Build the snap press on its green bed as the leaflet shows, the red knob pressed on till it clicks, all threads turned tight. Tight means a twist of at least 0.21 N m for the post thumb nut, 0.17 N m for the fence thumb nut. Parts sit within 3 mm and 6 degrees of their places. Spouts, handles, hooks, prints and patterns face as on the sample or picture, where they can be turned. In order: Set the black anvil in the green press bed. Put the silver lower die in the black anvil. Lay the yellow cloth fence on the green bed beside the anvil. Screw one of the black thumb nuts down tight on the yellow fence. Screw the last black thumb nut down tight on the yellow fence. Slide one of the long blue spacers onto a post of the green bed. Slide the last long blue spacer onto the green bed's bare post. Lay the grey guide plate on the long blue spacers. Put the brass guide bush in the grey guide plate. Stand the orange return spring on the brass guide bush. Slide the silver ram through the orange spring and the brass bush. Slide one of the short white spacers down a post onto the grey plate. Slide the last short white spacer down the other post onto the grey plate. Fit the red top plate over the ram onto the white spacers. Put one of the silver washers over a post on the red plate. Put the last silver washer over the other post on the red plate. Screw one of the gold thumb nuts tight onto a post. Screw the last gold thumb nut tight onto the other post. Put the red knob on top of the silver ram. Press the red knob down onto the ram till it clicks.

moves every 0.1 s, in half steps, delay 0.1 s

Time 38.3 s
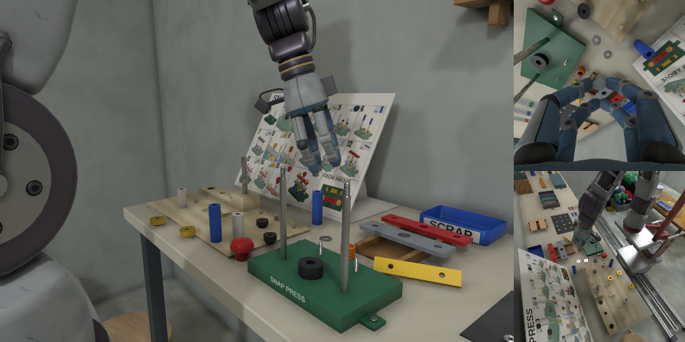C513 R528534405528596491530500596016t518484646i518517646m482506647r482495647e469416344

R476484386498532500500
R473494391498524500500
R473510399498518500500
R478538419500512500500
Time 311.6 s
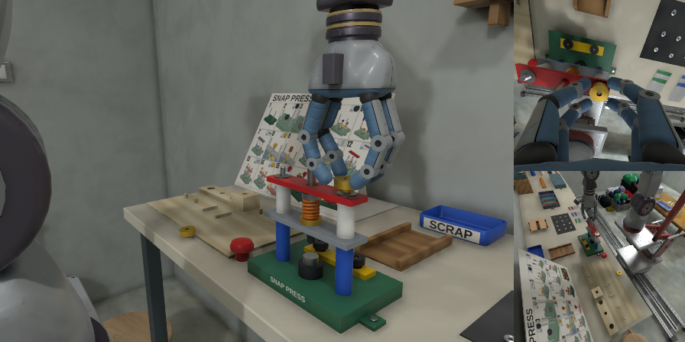C513 R526527356500600500582500443022t518481647i518519647m482519646r482480647e460409317

R500500500500382500500
R500500500500382500500
R500500500500380500500
R500500500500380500500
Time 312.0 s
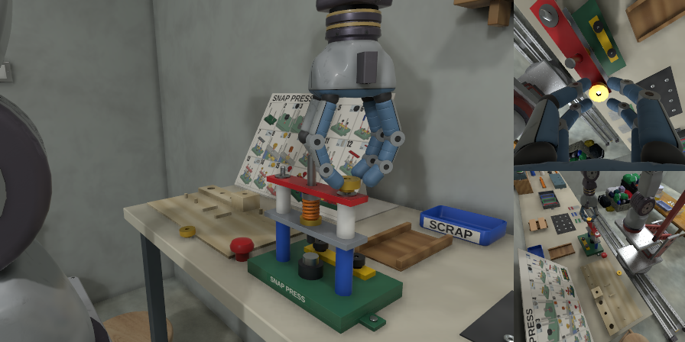C513 R526527356500600500598500521022t518481647i518519647m482519646r482480647e460409317

R500500500500380500500
R500500500500380500500
R500500500500380500500
R500500500500380500500
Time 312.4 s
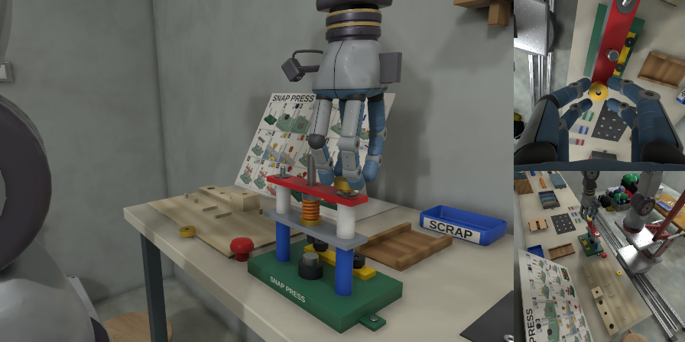C513 R526527356500600500550500586022t518481647i518519647m482519646r482480647e460409317

R500500500500380500500
R500500500500382500500
R500500500500382500500
R500500500500380500500
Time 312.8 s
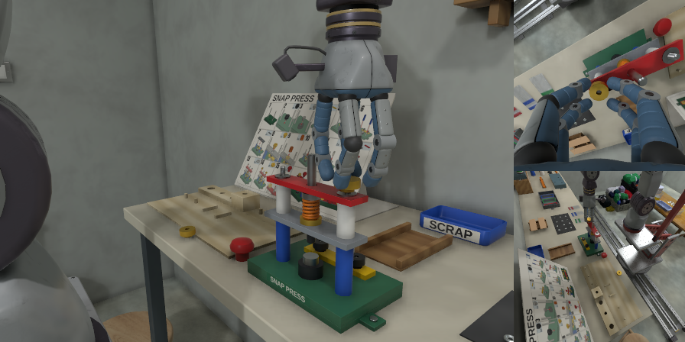C513 R526527356500600500470500596022t518481647i518519647m482519646r482480647e460409317

R500500500500380500500
R500500500500380500500
R500502500500380500500
R500506500500384500500
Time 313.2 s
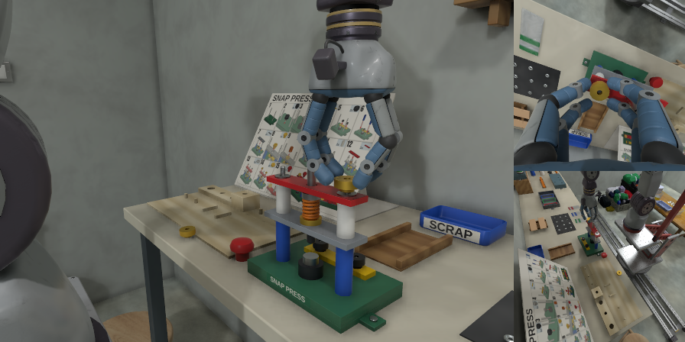C513 R526527356500600500410500543022t518481647i518519647m482519646r482480647e460409317

R500510500500398500500
R500512500500420500500
R500508500500454500500
R500504500500482500500
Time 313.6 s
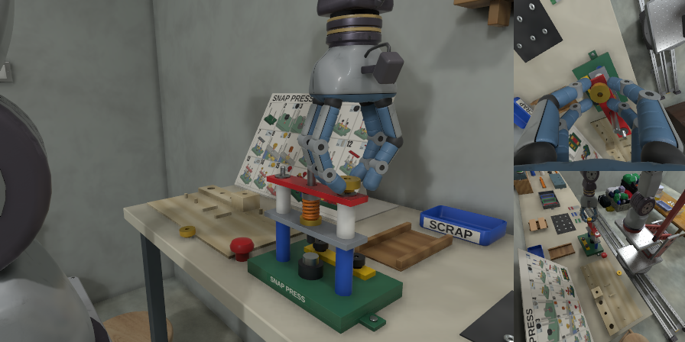C513 R526529356500600500403500474022t518481647i518519647m482519646r482480647e461409318

hold
hold
hold
Rt500504500i500496500m500497500r500504500
Rt500506500i500495500m500495500r500506500
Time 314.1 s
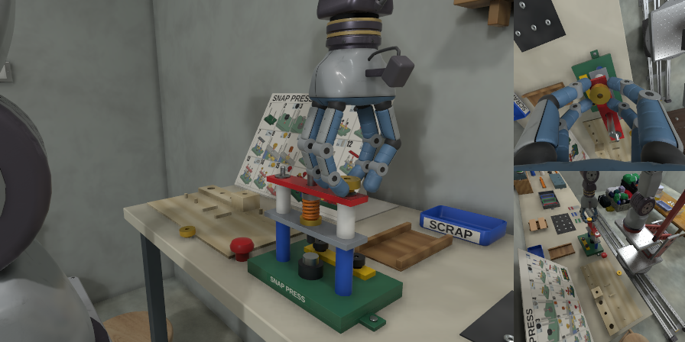C513 R526530356500600500406500466022t518481647i518519647m482519646r482481647e462409318

Ri500495500r500506500
Rt500506500i500495500m500495500r500506500
Rt500506500i500495500m500495500r500506500
Rt500506500i500499500m500495500r500506500
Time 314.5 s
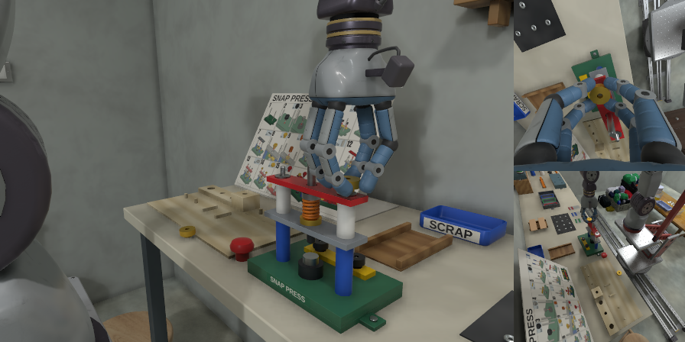C513 R526530356500600500406500466010t518488647i518514647m482514647r482487647e462409318

Rt500502499i500498499m500499500r500502499
R500500500t500507496i500489495m500491496r500510495
Rt500512493i500480491m500483491r500517491
Rt500512494i500482492m500483492
R500498500500516500500m500485493
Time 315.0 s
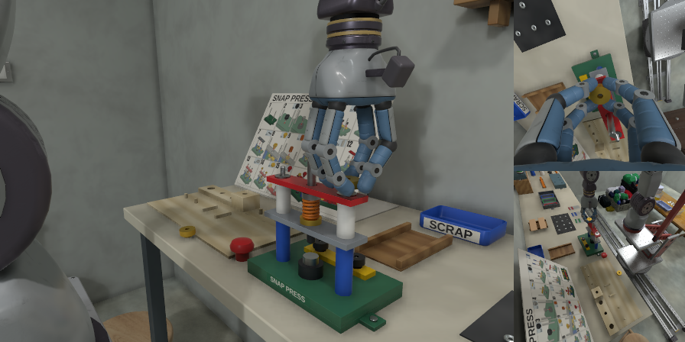C513 R526530356500600500406500466005t519491646i518512646m482511646r482490646e462409318

R500498500500544500500t500510496r500515493
R500498500500576500500
R500498500500604500500
R500498500500620500500
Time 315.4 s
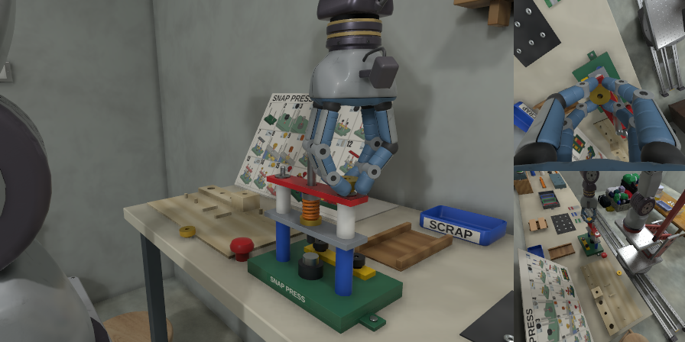C513 R526530356500600500400500493004t519491646i518511646m482511646r482491646e462409318

R500498500500624500500
R500498500500624500500t499512494i500482492m500484493r500517492
R500498502500626500500t499514493i500480490m500482491r500519490
R500498502500626500500t499515492i500478489m500480490r500521489
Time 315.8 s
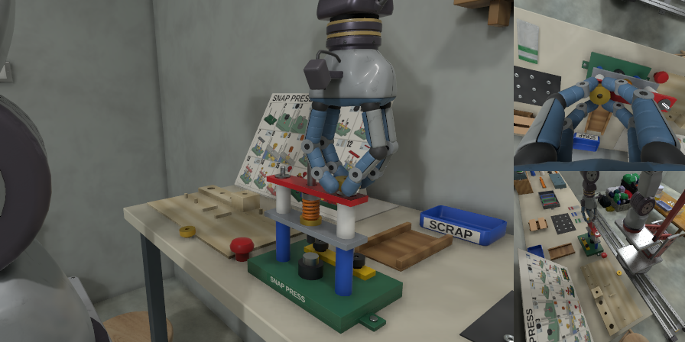C513 R526530356500600500428500569004t519491646i518511646m482510646r482491646e462409318

R500498502500626500500
R500498502500626500500
R500498502500626500500
R500498502500624500500
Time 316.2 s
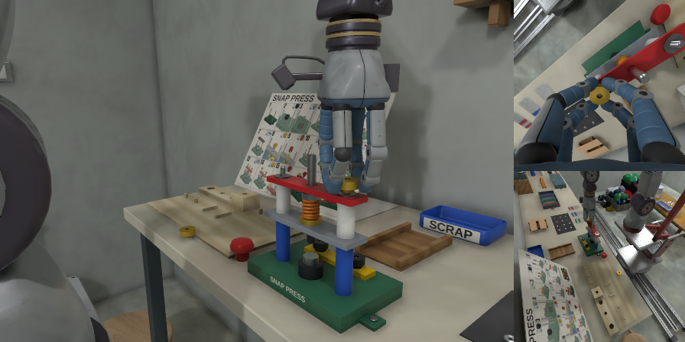C513 R526530356500600500507500600003t519492646i518511646m482509645r482491646e462409318

R500498500500624500500t498514493i501478489m501484492r501517492
R500498500500626500500
R500498500500626500500
R500498502500626500500
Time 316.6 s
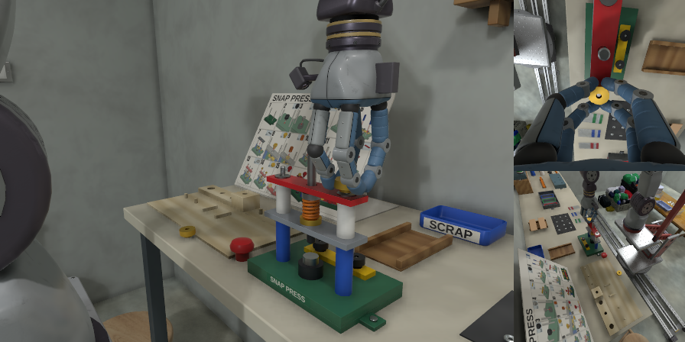C513 R526530356500600500580500560003t520492646i518511646m482507645r482494645e462409318

R500498502500626500500
R500498502500626500500
R500498502500626500500
R500498502500626500500
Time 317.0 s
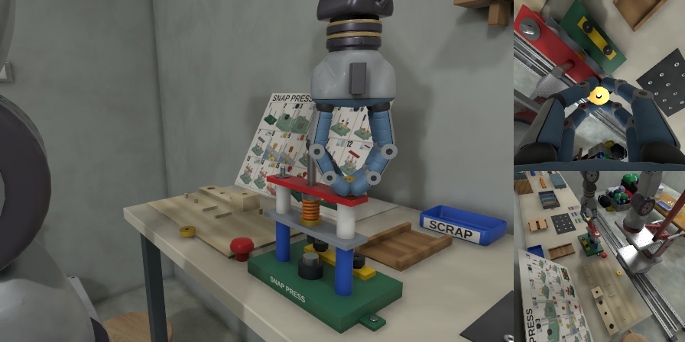C513 R526530356500600500597500477003t520492646i518511646m482507645r482494645e462409318

R500498502500626500500
R503498504498624500500i501478489m501484492r501517492
R503498504498624500500i501478489m501484492r501516492
R503498504500626500500i501478489m501484492r501516492
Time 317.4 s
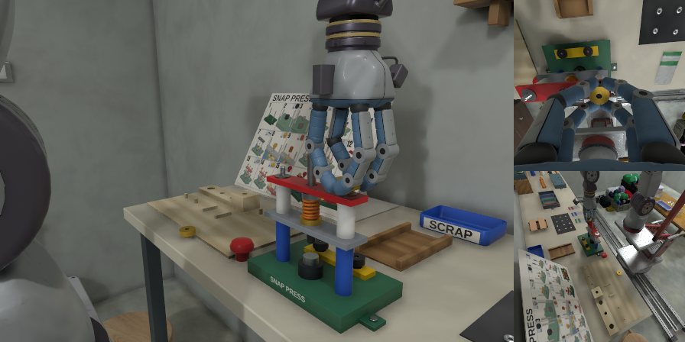C513 R526530356499600500546500411003t519492646i518511646m482508645r482494645e462409318

R502498502500626498500t498514493i501478489m501483491r501516491
R502498502500626500500i501478489m502483491r502516491
R502498502500624500500i502478489m502483491r502516491
R502498502500600500500i502478489m502483491r502516492
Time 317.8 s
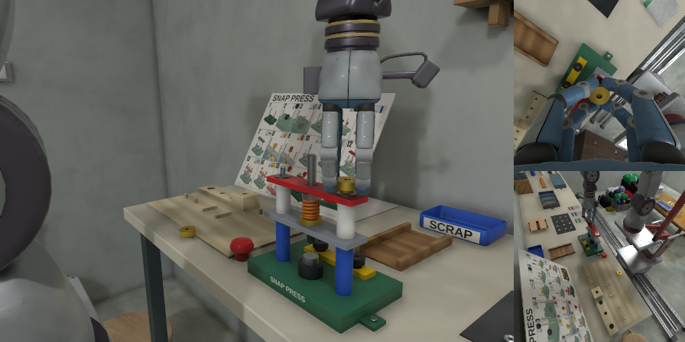C513 R526530356500600500462500408002t519492646i518511646m482508645r482494645e462409318

R502498502500554500500i502478489m502483491r502516492
Ri502478489m502483491r502516492
Ri502478489m502483491r502516492
Ri502478489m502483491r502516492
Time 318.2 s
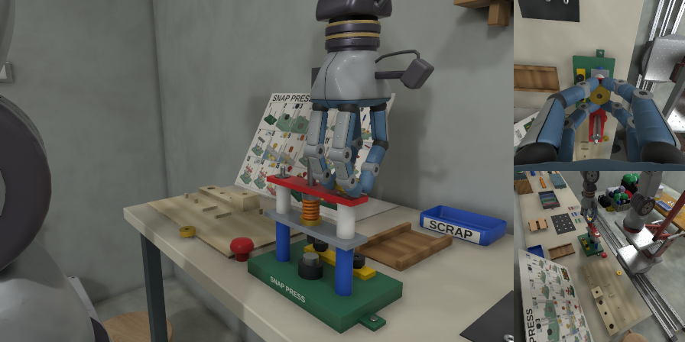C513 R526530356500600500425500434002t519492646i518511646m482508645r482494645e462409318

Rt498511495i501483492m501487494r501512494
R502496500t499504498i501494498m501496498r501504498
R502496500500498500500t500499500i500499500m500501500r500499500
R502496500500496500500i500500499
R502494500500490500500t500499500i500500499
R502490500500468500500m500500499r500499500
R502486500500442500500t499497500i500501500m500502500r500497500
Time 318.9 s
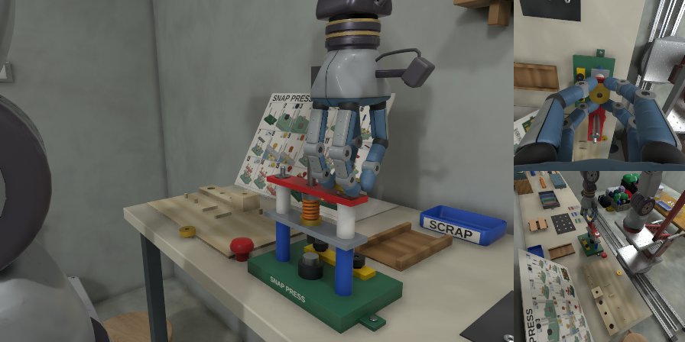C513 R526530356499600500428500431008t520490646i518514647m482510646r482492646e462409318

R502488500500412500500t499492500i500505500m500508500r500491500
R500494500500392500500t499490500i500507500m500510501r500489500
R500500498500382500500t499493500i500505500m500511501
R500500498502380500500t500498500i500501500m500506501r500496500
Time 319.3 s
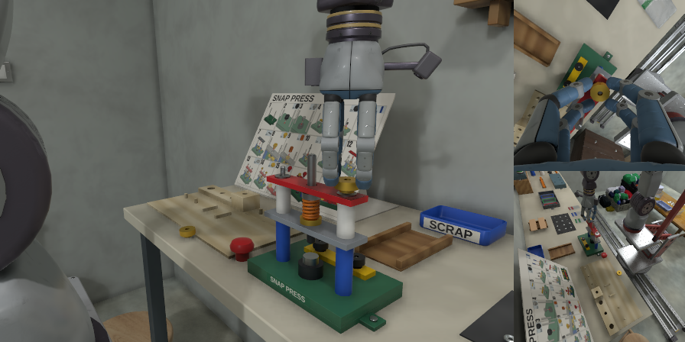C513 R526528356500600500482500402022t519482646i518520647m482518646r482483646e461409317

R500500498502380500500m500501500
R500500500500380500500m500498500r500501500
R500500500500380500500
R500500500500380500500
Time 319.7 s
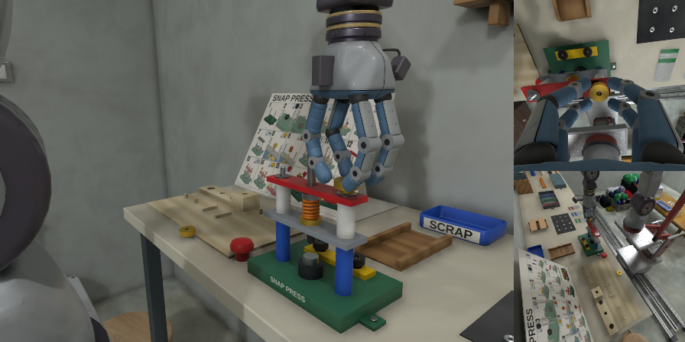C513 R526528356500600500552500414023t519481646i518520646m482521646r482480646e460409317

R500500500500380500500
R500500500500380500500
R500500500500382500500
R500500500500382500500
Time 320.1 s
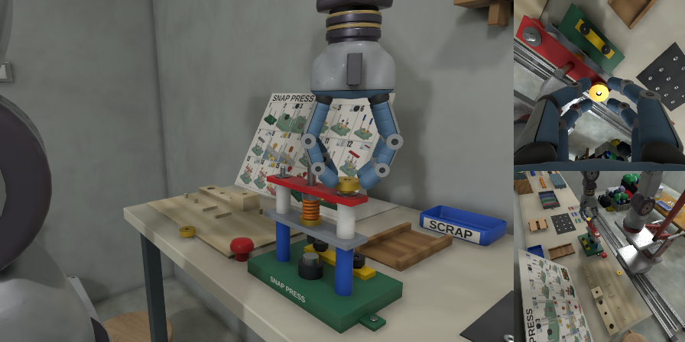C513 R526528356500600500600500491022t519481646i518519646m482519646r482481646e461409317

R500500500500380500500
R500500500500380500500
R500500500500380500500
R500500500500380500500
